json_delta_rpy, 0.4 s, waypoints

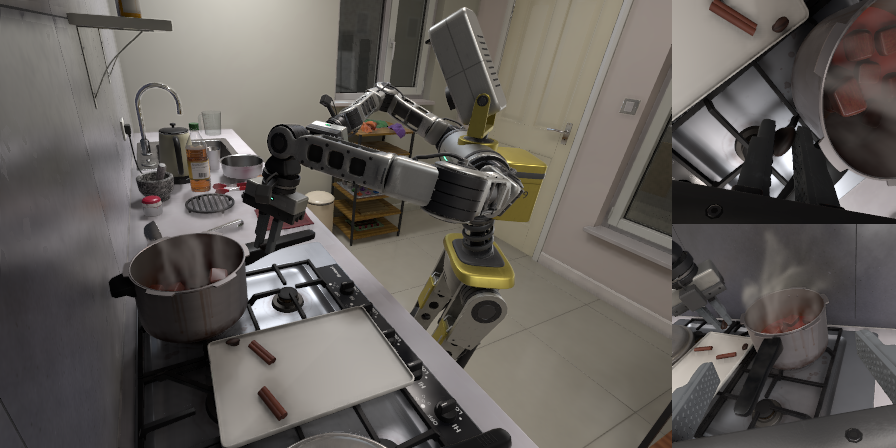R 501 77 331, 53 80 -27, 84 -55 1, 110. L 526 387 221, 22 8 -97, 92 -34 18, 16. Base. Camera 354 988 582, 5 -89 -45, -99 -8 6

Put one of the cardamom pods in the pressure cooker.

{"right": {"position": {"x": 0.3, "y": 0.0, "z": -0.1}}, "left": {"position": {"x": 148.8, "y": -39.2, "z": -5.4}, "rotation": {"roll": 5.3, "pitch": -7.9, "yaw": -10.3}, "grip": 0.13}}
